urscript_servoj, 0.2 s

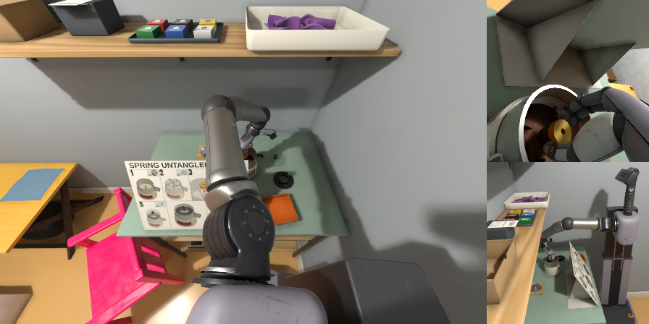R joints 125 66 -78 71 -114 91 12, 85 -574 114, -1 0 -100, 76 65 0, 29, tips 13 18 104, 20 60 105, 5 60 105, -8 34 51. Torso joints 828. Base. Head -86 52. Camera 54 -79 694, 5 -62 -79, -100 -7 0
servoj([2.1843, 1.1579, -1.3632, 1.2327, -1.9919, 1.5904, 0.2151])
rq_move(162)
set_thumb([0.013, 0.018, 0.104])
set_index([0.020, 0.060, 0.105])
set_middle([0.005, 0.060, 0.105])
set_ring([-0.008, 0.034, 0.051])
set_torso([0.828])
set_base([0.000, 0.000, 0.0000])
set_head([-1.4968, 0.9004])

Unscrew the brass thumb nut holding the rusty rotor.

servoj([2.2849, 1.0846, -1.4817, 1.5239, -1.6441, 1.4390, 0.4999])
rq_move(158)
set_thumb([0.013, 0.017, 0.104])
set_index([0.020, 0.061, 0.106])
set_middle([0.005, 0.061, 0.105])
set_ring([-0.008, 0.034, 0.054])
set_torso([0.826])
